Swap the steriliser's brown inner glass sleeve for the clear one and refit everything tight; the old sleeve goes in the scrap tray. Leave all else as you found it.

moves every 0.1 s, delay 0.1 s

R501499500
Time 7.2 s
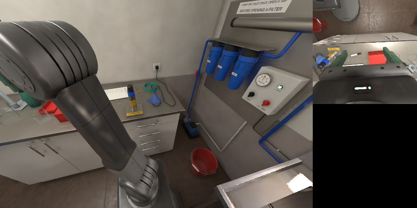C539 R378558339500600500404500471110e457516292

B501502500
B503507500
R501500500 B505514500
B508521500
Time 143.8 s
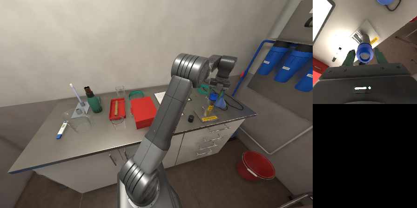C540 R597611396500600500595500470059e527538336

R499499499500449500500
R499499500500449500500
R499499499501449500500
R499499499501449500500
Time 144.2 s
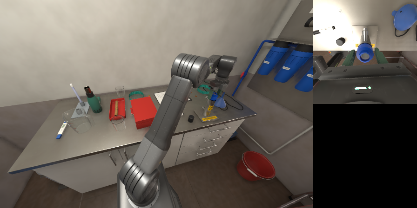C540 R597611396500600500590500543059e527538336

R500499499500449500500
R500499499500449500500
R499500499500448500500
R499499499500448500500
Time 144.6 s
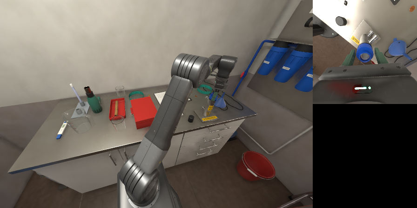C540 R597611396500600500536500593059e527538336

R499499499500449499500
R499499499500449500500
R499499499500449500500
R499499499500449500500
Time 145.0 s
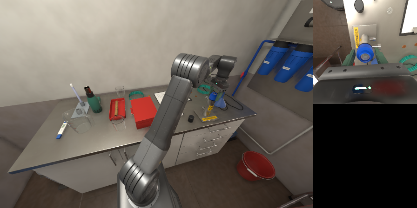C540 R597611396500600500461500592059e527538336

R499499499500449500500
R499499499501449500500
R499499499501449500500
R499499498500449499500
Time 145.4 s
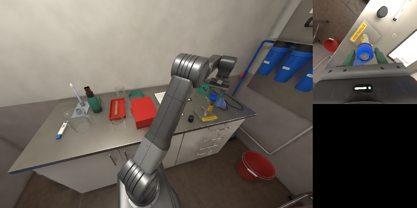C540 R597611396500600501408499540059e527538336

R499499499500448499500
R499499499500448500500
R500499499500449500500
R500499499500461500500
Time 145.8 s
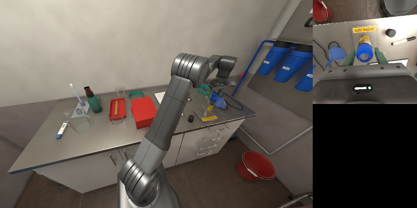C540 R597611396500600500406500465059e527538336

R499499499500481500500
R499499499500495500500
hold
R499499499500500500460
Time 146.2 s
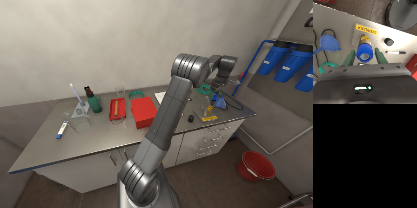C540 R597610396499600500419500442059e527538336

R499500499500500500460
R499500499500500499460
R499499499
hold
R499498499501500500490
R499498499501500500490
